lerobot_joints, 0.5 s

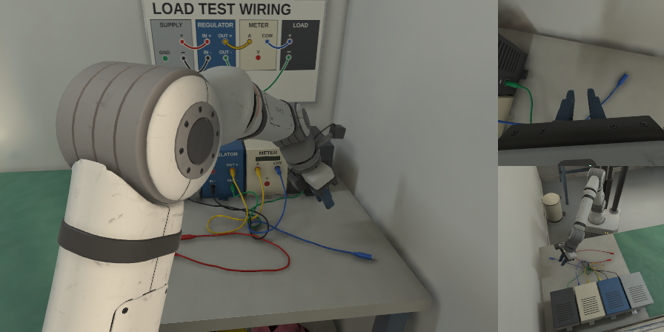R joints 5 21 91 -26 47 56, 674 -130 98, 35 -36 -87, -72 -69 -1, 22. Torso joints 268. Base. Camera 54 -167 480, 84 30 -45, 34 -94 1
{"j1.pos": 5.3, "j2.pos": 21.5, "j3.pos": 90.8, "j4.pos": -26.3, "j5.pos": 47.1, "j6.pos": 55.8, "grip.pos": 20, "t1.pos": 268.0, "forward.pos": 0.0, "left.pos": 0.0, "turn_left.pos": 0.0}

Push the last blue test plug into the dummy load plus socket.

{"j1.pos": 9.1, "j2.pos": 26.7, "j3.pos": 88.0, "j4.pos": -33.3, "j5.pos": 61.5, "j6.pos": 90.7, "grip.pos": 20, "t1.pos": 268.1, "forward.pos": -0.1, "left.pos": 0.0, "turn_left.pos": 0.0}
